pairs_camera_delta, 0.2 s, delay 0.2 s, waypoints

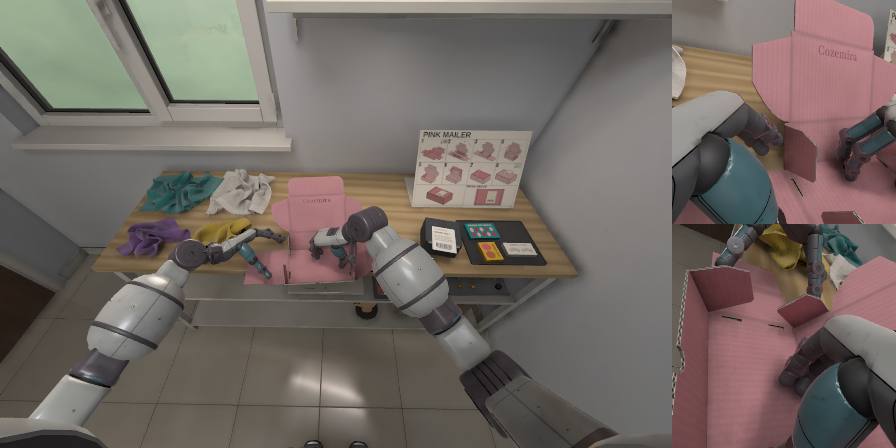R -23 119 855, 2 66 75, -88 -35 33, 70, tips 22 12 153, 30 103 154, 6 103 154. L -208 105 835, 75 51 43, -15 76 -63, 119, tips 22 14 152, 30 -130 153, 6 -130 155. Base. Head 1 50. Camera 1515, 0 -64 -76

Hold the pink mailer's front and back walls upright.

R: position x=+3 y=+11 z=+10 rotation rx=-0.4 ry=+0.6 rz=-0.4 grip=+2 thumb thumb_x=+0 thumb_y=+0 thumb_z=+0 index index_x=+0 index_y=+2 index_z=+0 middle middle_x=+0 middle_y=+2 middle_z=+0 | L: position x=+4 y=+6 z=+12 rotation rx=-0.2 ry=+0.6 rz=-1.7 thumb thumb_x=+0 thumb_y=+0 thumb_z=+1 index index_x=+0 index_y=+0 index_z=+0 middle middle_x=+0 middle_y=+0 middle_z=+0 | base forward=+0 left=+0 turn_left=+0.0 | head pan=-0.5 tilt=-0.2
